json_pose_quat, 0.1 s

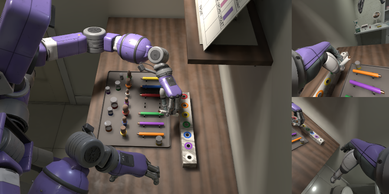R 430 -300 262, 0 0 -100, 100 -1 0, 96, tips 15 -12 123, 21 106 124, 4 106 125, -13 107 122. L 594 19 114, -11 -40 -91, -45 84 -32, 7, tips 15 -33 124, 23 -56 126, 6 -56 125, -11 -43 56. Base. Camera 422 -679 1055, 8 64 -77, 99 -14 -1
{"right": {"position": [0.430, -0.300, 0.262], "rotation": [0.000, 0.709, 0.705, -0.002], "gripper": 0.096, "thumb": [0.015, -0.012, 0.123], "index": [0.021, 0.106, 0.124], "middle": [0.004, 0.106, 0.125], "ring": [-0.013, 0.107, 0.122]}, "left": {"position": [0.594, 0.019, 0.114], "rotation": [0.102, 0.215, -0.953, 0.189], "gripper": 0.007, "thumb": [0.015, -0.033, 0.124], "index": [0.023, -0.056, 0.126], "middle": [0.006, -0.056, 0.125], "ring": [-0.011, -0.043, 0.056]}, "base": [0.000, 0.000, 0.000]}

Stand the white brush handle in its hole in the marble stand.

{"left": {"position": [0.600, 0.004, 0.120], "rotation": [0.153, 0.270, -0.926, 0.216], "gripper": 0.000, "thumb": [0.018, -0.052, 0.117], "index": [0.021, -0.044, 0.121], "middle": [0.006, -0.048, 0.121]}}
